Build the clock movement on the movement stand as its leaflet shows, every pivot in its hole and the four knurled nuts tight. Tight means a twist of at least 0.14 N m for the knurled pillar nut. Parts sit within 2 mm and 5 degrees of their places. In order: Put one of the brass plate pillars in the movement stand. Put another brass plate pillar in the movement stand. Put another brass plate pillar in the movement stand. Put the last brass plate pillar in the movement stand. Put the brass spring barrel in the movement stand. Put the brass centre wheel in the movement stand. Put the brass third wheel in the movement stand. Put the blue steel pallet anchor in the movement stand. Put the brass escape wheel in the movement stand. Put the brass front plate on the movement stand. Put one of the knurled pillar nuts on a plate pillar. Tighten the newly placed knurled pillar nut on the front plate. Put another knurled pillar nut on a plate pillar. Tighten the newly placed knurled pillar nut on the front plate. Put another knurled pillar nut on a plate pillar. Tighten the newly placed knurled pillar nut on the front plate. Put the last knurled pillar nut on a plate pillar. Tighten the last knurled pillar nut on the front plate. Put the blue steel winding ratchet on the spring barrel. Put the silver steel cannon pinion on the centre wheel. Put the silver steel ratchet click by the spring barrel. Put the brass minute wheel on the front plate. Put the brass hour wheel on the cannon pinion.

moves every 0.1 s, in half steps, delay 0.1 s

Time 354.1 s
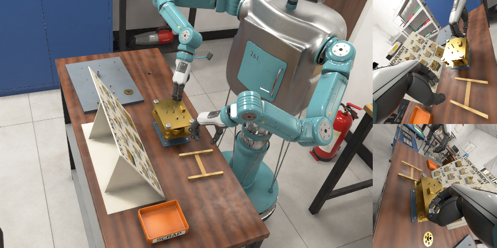C543 R521734532498600496456495410009t514535624i524560625m506559625e496677619 L543719462500600500593500462033t516477624i521429626m504429626e627701463

R500500500498550501500t502509498i499496499m500495498
R500500500500524500500t500501500i500499500m500499500
Rt500499500i500501500m500501500
Rt500499500i500502500m500502500
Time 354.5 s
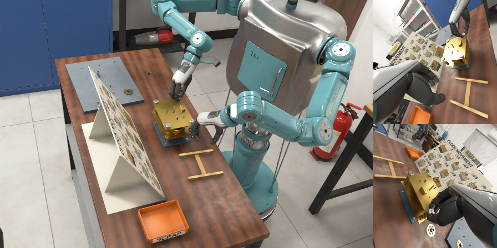C543 R521734532497600496437494423012t513533624i524561625m506560626e496680613 L543719462500600500593500462033t516477624i521429626m504429626e627701463

Rt500499500i500502500m500502500
Rt500498500i500503500m500503500
Rt500497500m500503500
hold
Rt501498500m500502500
hold
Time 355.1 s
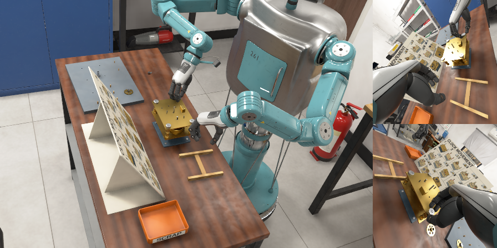C543 R521734532497600496437495423019t513530624i524564625m506564626e496680613 L543719462500600500593500462033t516477624i521429626m504429626e627701463

R500500500500490500500t502499500
R500500500500472500500
R498500501500450500500
R498502501502426499500e502476558
